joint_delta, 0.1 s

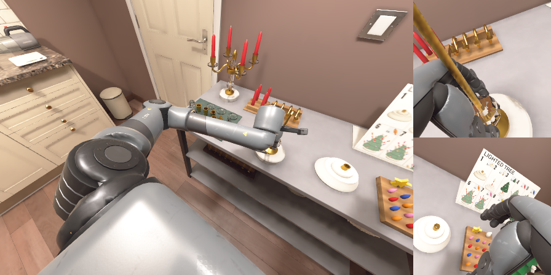R joints 82 100 -52 116 -93 84 -126, 490 -257 329, 1 1 -100, 97 -26 0, 96, tips 17 -13 122, 29 106 123, 6 107 125, -18 107 121. L joints 50 50 -62 120 30 -77 98, 571 40 89, 7 -29 -96, -97 -24 0, 43, tips 17 -14 123, 26 -72 124, 6 -74 124, -14 -43 57. Torso joints 569. Base. Head 38 50. Camera 110 48 539, 51 39 -77, 61 -79 0

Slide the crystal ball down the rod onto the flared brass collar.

R499500500499500499499500 L501498500498501500499486t500499500i500500501m500501500r500500500 B500500500
